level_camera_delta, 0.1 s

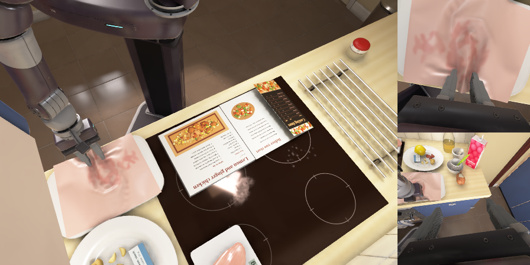R -536 398 307, 8 67 -74, -87 -32 -38, 94. L -290 660 221, 15 95 -26, -86 -1 -51, 30. Camera 1600, 2 91 42, 100 -2 0

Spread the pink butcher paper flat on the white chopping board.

R500500500500500500500 L500497501500500500500
